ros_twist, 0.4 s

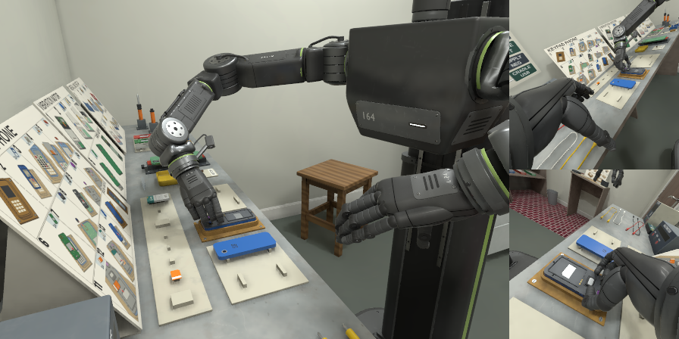R 457 -150 20, -32 5 -94, 15 99 1, 14, tips 14 21 90, 14 58 92, 5 36 62, -8 34 55, -18 34 49. L 389 200 136, -9 -41 -91, -76 62 -21, 81, tips 13 10 103, 18 -89 104, 3 -90 105, -11 -90 102, -24 -88 86. Base. Camera 704 434 353, -47 -81 -34, -86 51 -3

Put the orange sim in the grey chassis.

right_twist: {linear: {x: -0.001, y: 0.000, z: 0.037}, angular: {x: 0.00, y: 0.00, z: 0.00}}
right_gripper: {position: 0.014}
right_thumb: {thumb_x: 0.000, thumb_y: 0.000, thumb_z: 0.000}
right_index: {index_x: 0.000, index_y: 0.000, index_z: 0.000}
right_middle: {middle_x: 0.000, middle_y: 0.000, middle_z: 0.000}
right_ring: {ring_x: 0.000, ring_y: 0.000, ring_z: 0.000}
right_little: {little_x: 0.000, little_y: -0.001, little_z: 0.002}
left_twist: {linear: {x: 0.000, y: 0.000, z: 0.000}, angular: {x: 0.00, y: 0.00, z: 0.00}}
left_gripper: {position: 0.081}
left_thumb: {thumb_x: 0.000, thumb_y: 0.000, thumb_z: 0.000}
left_index: {index_x: 0.000, index_y: 0.000, index_z: 0.000}
left_middle: {middle_x: 0.000, middle_y: 0.000, middle_z: 0.000}
left_ring: {ring_x: 0.000, ring_y: 0.000, ring_z: 0.000}
left_little: {little_x: 0.000, little_y: 0.000, little_z: 0.000}
cmd_vel: {linear: {x: 0.000, y: 0.000}, angular: {z: 0.000}}
